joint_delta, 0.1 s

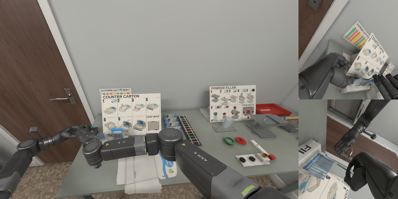R joints 68 -10 -93 76 -12 -57 6, 541 235 988, 96 -13 -23, 14 99 -1, 0, tips 18 40 106, 19 53 107, 7 44 65, -10 42 58, -22 41 52. L joints 38 39 -18 48 120 -70 -1, 566 317 931, -7 -98 -18, -99 5 14, 30, tips 15 -24 125, 21 -69 126, 4 -69 125, -12 -70 122, -27 -72 109. Torso joints 326. Base. Camera 91 -12 1438, 83 -15 -54, -18 -98 1

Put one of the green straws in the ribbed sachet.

R490494506476488518477500t500503498i501497499m500500501r500499501l500500500 L500500500499500500499499t500500500i500501500m500500500r500500500l500501500 B500500500
